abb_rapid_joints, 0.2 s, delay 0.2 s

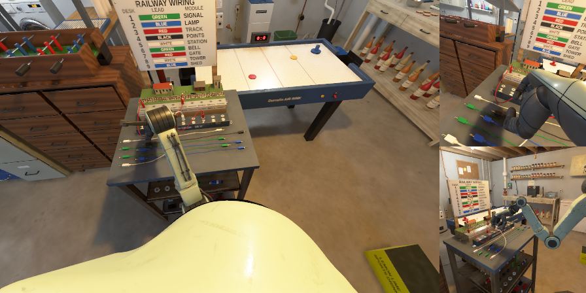R joints -38 23 123 7 -99 30, 496 410 124, -8 42 -90, 94 33 7, 11, tips 22 35 129, 23 78 130, 8 52 90, -13 48 79. Torso joints 548. Base. Camera 101 15 668, 57 12 -81, 20 -98 0
MoveAbsJ [-38.1,22.9,123.4,6.7,-99.5,30.3], vmax, fine, tool0;
g_MoveTo 10.7;
Set_thumb [22.5,35.2,128.8];
Set_index [23.4,77.8,130.4];
Set_middle [7.8,52.1,89.8];
Set_ring [-13.4,48.0,79.3];
Set_torso [548.1];
Set_base [0.0,0.0,0.0];

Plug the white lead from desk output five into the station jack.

MoveAbsJ [-52.8,17.3,124.9,-8.2,-96.6,36.4], vmax, fine, tool0;
g_MoveTo 10.5;
Set_thumb [22.6,34.6,129.0];
Set_index [23.4,77.4,130.2];
Set_middle [7.7,52.3,90.0];
Set_ring [-13.4,48.0,79.4];
Set_base [-0.1,0.0,0.0];
